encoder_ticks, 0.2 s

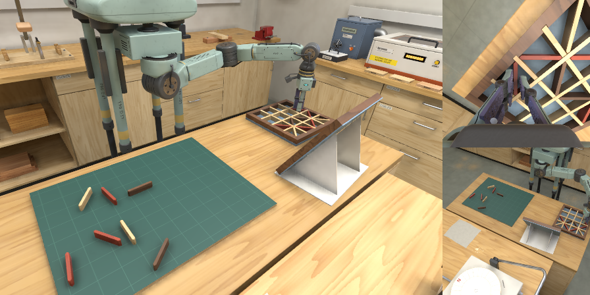R joints -102 98 84 73 -96 -98 -18, 481 557 45, 0 0 -100, 73 -69 0, 12. Torso joints 617. Base. Camera 1146 -441 548, -65 53 -55, 61 79 4
886,3163,3008,2876,958,936,1843,12,617,0,0,2048

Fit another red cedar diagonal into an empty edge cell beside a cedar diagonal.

886,3166,3004,2875,956,932,1844,12,617,0,0,2048
